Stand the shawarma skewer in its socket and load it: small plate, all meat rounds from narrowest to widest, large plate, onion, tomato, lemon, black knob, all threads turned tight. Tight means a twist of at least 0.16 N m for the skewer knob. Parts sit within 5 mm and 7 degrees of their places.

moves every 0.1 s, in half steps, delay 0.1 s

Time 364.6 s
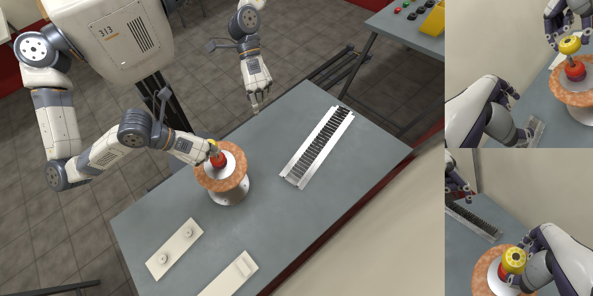C561 R473633320519591536588501452030t515515624i515577625m506544567r490541559l479540554e367626302 L507628354503599486478514597038t515490624i515417625m507456574r490459566l479461560e533551454

hold
L500500500
hold
R500502500498500500500
R500504500496500497500
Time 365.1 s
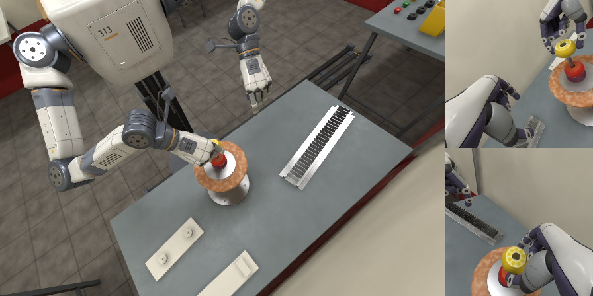C561 R474634320520591536588500452030t515515624i515577625m506544567r490541559l479540554e368626302 L506628354503599486478514597038t515490624i515417625m507456574r490459566l479461560e533551454

R498508500495500497500
R498510500
R500512500
R500512500
R500512500
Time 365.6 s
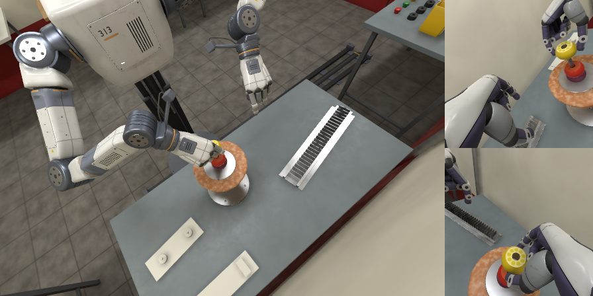C561 R474636320521592533588497452030t515515624i515577625m506544567r490541559l479540554e367627303 L506628354503599486478514597038t515490624i515417625m507456574r490459566l479461560e533551454

R500512500
R500512500
R500512500
R500512500
R500512500
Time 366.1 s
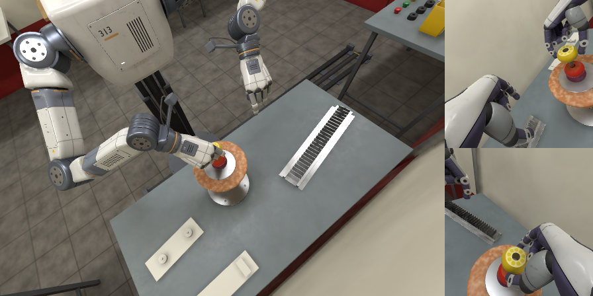C561 R474639320521592533588497452030t515515624i515577625m506544567r490541559l479540554e366628304 L506628354503599486478514597038t515490624i515417625m507456574r490459566l479461560e533551454

R500510500
hold
hold
hold
R500514500
R500528500
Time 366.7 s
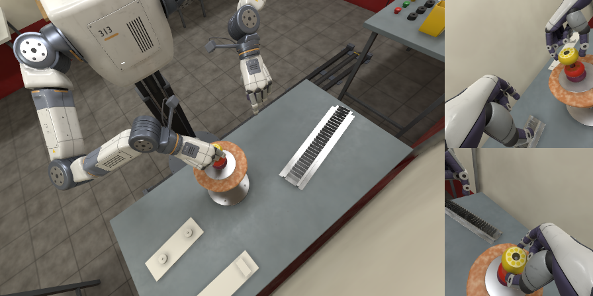C561 R474641320521592533588497452030t515515624i515577625m506544567r490541559l479540554e366629304 L506628354503599486478514597038t515490624i515417625m507456574r490459566l479461560e533551454

R500534500
R500526500
R500516500
hold
hold
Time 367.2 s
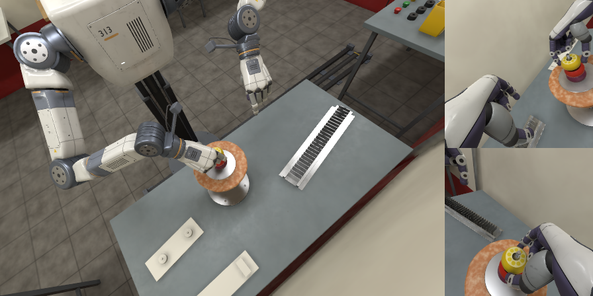C561 R474647320521592533588497452030t515515624i515577625m506544567r490541559l479540554e364631306 L506628354503599486478514597038t515490624i515417625m507456574r490459566l479461560e533551454

hold
Rt500503500i500497500
Rt500499500i500499500
Rt500498500i500502500
Rt500496500i500504500
Rt500491500i500511500m500500502r500500502l500500501
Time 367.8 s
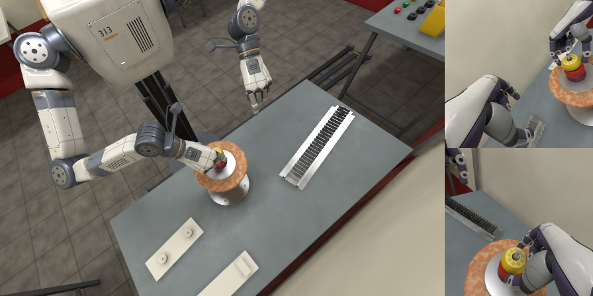C561 R474647320521592533588497452033t515513624i515578626m506544567r490541559l479540554e364631306 L506628354503599486478514597038t515490624i515417625m507456574r490459566l479461560e533551454

Rt500492500m500500504r500500503l500499502
Rt500495500i500506500m500500505r500500503l501498503
Rm500500505r500500503l501498503
R495496495
R491488486r500500502l500500502
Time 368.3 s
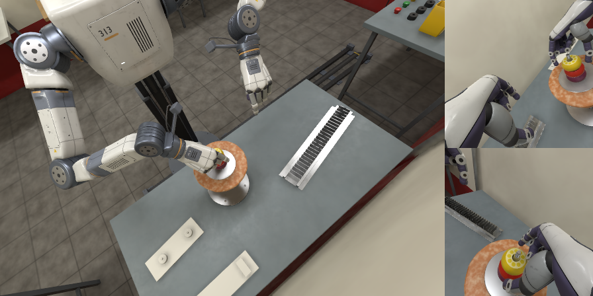C561 R474647320521592533588497452045t515505624i515588626m506544573r490541563l479538557e364631306 L506628354503599486478514597038t515490624i515417625m507456574r490459566l479461560e533551454

R484478476m500500501r500500502
R480472469e484488489
R480470467r500499501l500501501
R482470470
R486478477
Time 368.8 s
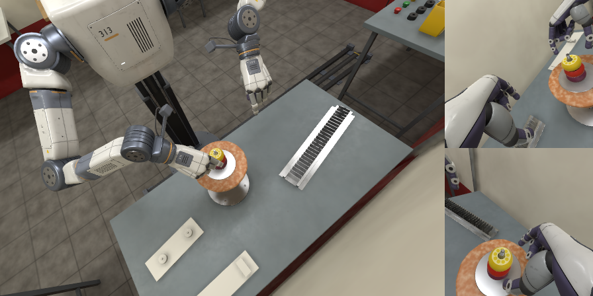C561 R469641313521592533588497452045t515505624i515588626m506544574r490540566l479539559e360628303 L506628354503599486478514597038t515490624i515417625m507456574r490459566l479461560e533551454

hold
R498498498
hold
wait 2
Rt500498500i501503500m500500504
Rt500493501i503509501m499503522
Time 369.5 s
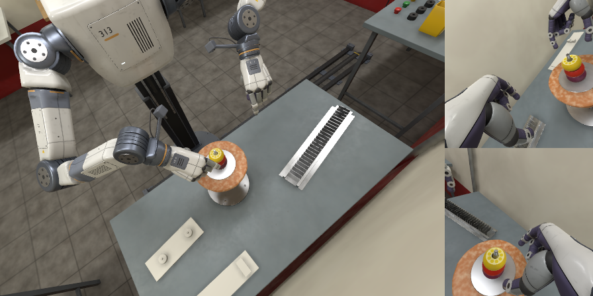C561 R468639311521592533588497452045t515505624i515588626m506544574r490540566l479539559e359626302 L506628354503599486478514597038t515490624i515417625m507456574r490459566l479461560e533551454

Rt500487500i506514499m499525542
Rt500485499i507513498m500549544
Rm501557527
Ri503506498m501536508
Rm501519500
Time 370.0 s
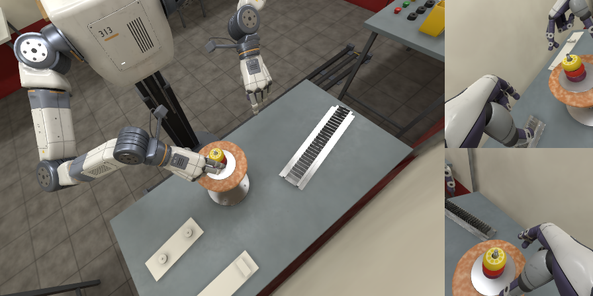C561 R468639311521592533588497452095t515489623i523603625m506595626r490540566l479539559e359626302 L506628354503599486478514597038t515490624i515417625m507456574r490459566l479461560e533551454

hold
hold
R500486508502498498500t500506501i500498500m500496500
R498472520504494499500t500516501i500490500m500488500
R495454532508488500500t500515501m500488500
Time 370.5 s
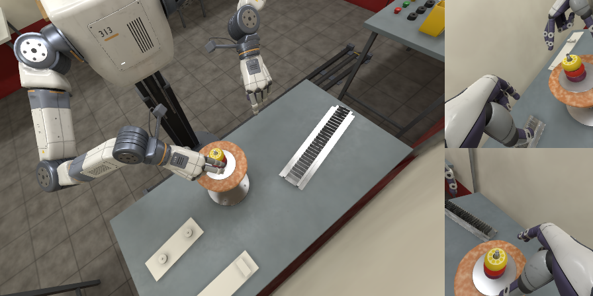C561 R468637312521591535588497453095t515492624i523600626m506603625r490540566l479539559e359626302 L506628354503599486478514597038t515490624i515417625m507456574r490459566l479461560e533551454

R491442545510484502500t500512500i500494499m500488500
R479426563513478505500t500512500i501492499m500488500
R467416581517472508500t500514500i500489500m500488500
R451418590518466510500i500489500m500488500e525474487
R436428593518464514500t500503500i500489500m500495500
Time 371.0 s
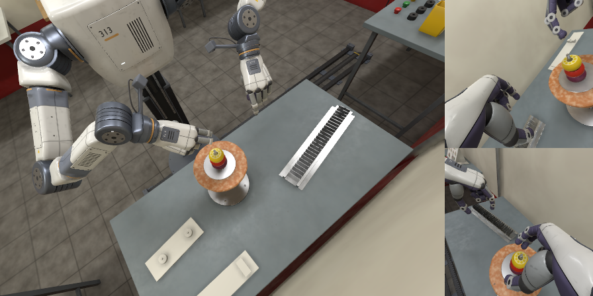C561 R462619328510587547595505470054t515514625i524584626m506583625r490540566l479539559e363620298 L506628354503599486478514597038t515490624i515417625m507456574r490459566l479461560e533551454

R422440590518464520500t500502500i500495500m500495500
R413452586519464526500t500498500i500499500m500499500
R402462580518462530500t500504499i500499499m500496499
R397470573517464534500t500502500i500498500m500498500
R388474567521466539500t500507499i500496499m500497499
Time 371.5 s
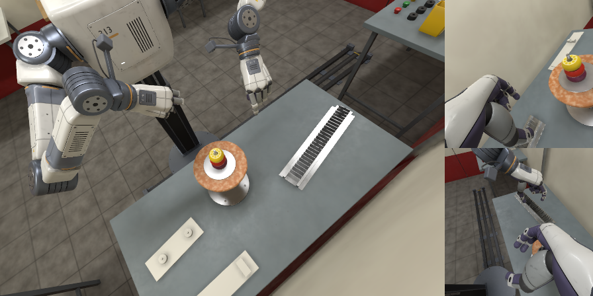C561 R439606351476578558596527504044t515518624i524577625m506576625r490540566l479539559e367614295 L506628354503599486478514597038t515490624i515417625m507456574r490459566l479461560e533551454

R386478558522466543500t500499500i500501500m500501500
R382478549520468549500t500499500i500500501m500500501e480480488
R383478541522470552500i500501501m500500501e474474488
R387474532523472556500e473484492
R399470524524474554500e480498500
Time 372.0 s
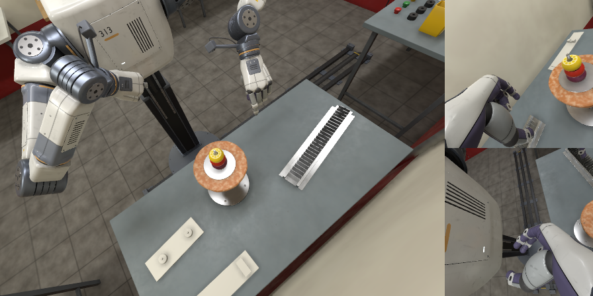C561 R408599365434548558574558536042t515519624i524576626m506575626r490540566l479539559e364609293 L506628354502599486478514597038t515490624i515417625m507456574r490459566l479461560e533551454

R432476512516482540500
R471488504508492520500
R494498501
hold
hold
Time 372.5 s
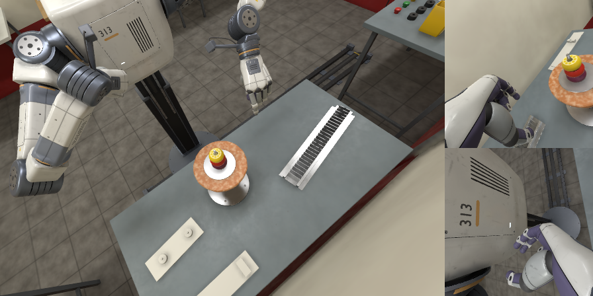C561 R396594367420526554554568548042t515519624i524576626m506575626r490540566l479539559e361609293 L506628354503599486478514597038t515490624i515417625m507456574r490459566l479461560e533551454

R506496493499506506500
R509490486498512512500
R515484475498520518500
R519478465499526524500
R523470456499534535500
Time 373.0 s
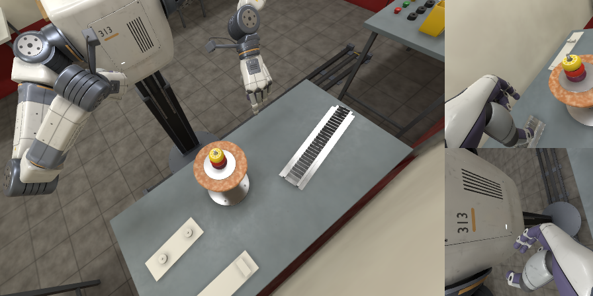C561 R398591364424519562552574542042t515519624i524576626m506575626r490540566l479539559e359607292 L506628354503599486478514597038t515490624i515417625m507456574r490459566l479461560e533551454

R523464448500540541500
R520460443503542544500
R516460442507540546500
R512460443511538547500e453464499
R508460442515536548500
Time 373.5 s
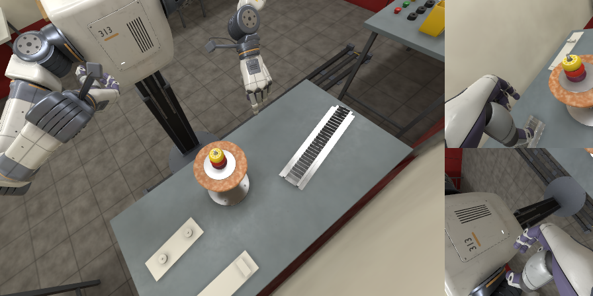C561 R404581350448491585533590529042t515519624i524576626m506575626r490540566l479539559e348600291 L506628354503599486478514597038t515490624i515417625m507456574r490459566l479461560e533551454

R503464446519532547500
R498466449525528548500
R496468452529524549500
R493472454533520548500
R492476458537514547500
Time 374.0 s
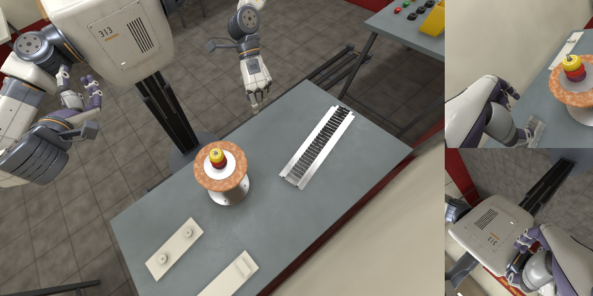C561 R406570337483458589502590543042t515519624i524576626m506575626r490540566l479539559e336594292 L506628354503599486478514597038t515490624i515417625m507456574r490459566l479461560e533551454

R492482460540508545500
R493486464544502544500e471500512
R495490464546498542500
R497492467547494540500
R499498467548492536500
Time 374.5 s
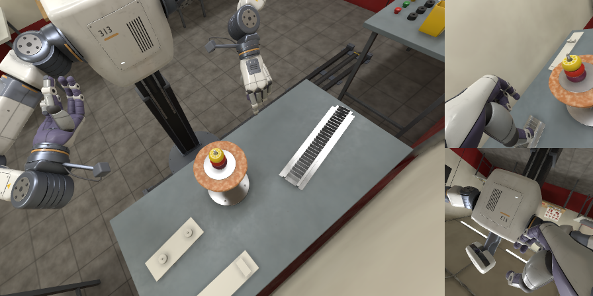C561 R405565326510426566473562573042t515519624i524576626m506575626r490540566l479539559e328594296 L506628354503599486478514597038t515490624i515417625m507456574r490459566l479461560e533551454

R501502467550488533500
R503506466553486531500
R505510464554484527500
R508514463554484525500e496520507
R510520461554482524500e501520506
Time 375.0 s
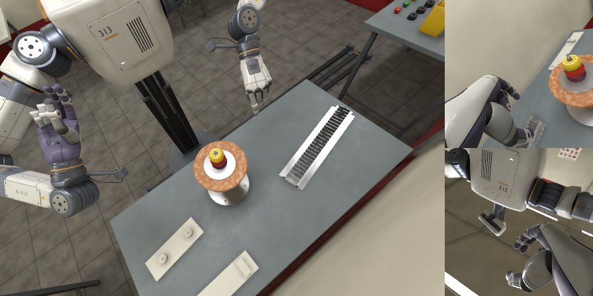C561 R406565316528409530452514587042t515519624i524576626m506575626r490540566l479539559e325599298 L506628354503599486478514597038t515490624i515417625m507456574r490459566l479461560e533551454

R512526462555482522500e501522506
R516534460558482518500
R518538461558484516500
R521546459558484516500
R521552459558484514500
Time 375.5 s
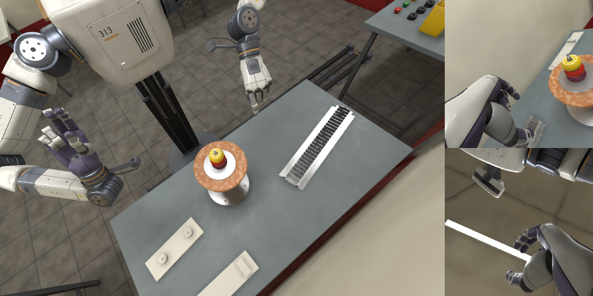C561 R411573303543410488441463572042t515519624i524576626m506575626r490540566l479539559e326606300 L506628354503599486478514597038t515490624i515417625m507456574r490459566l479461560e533551454

R522560462559486512500
R526568464561486513500e512534513
R527578467561486513500e511536515
R529584469561488513500e509552526
R528592473559490510500
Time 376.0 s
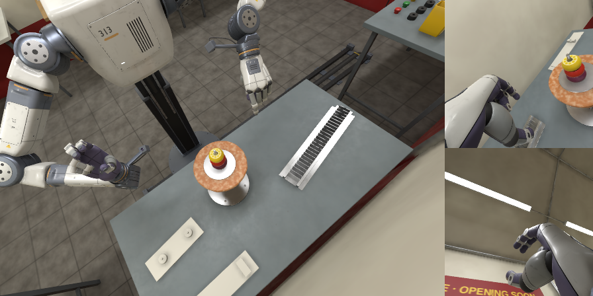C561 R417592292556432452440427533042t515519624i524576626m506575626r490540566l479539559e328615304 L506628354503599486478514597038t515490624i515417625m507456574r490459566l479461560e533551454

R529600477561492511500
R530606486561492511500
R530614492561492511500
R531620500561494511500e516542530
R531624506561496511500e518542530
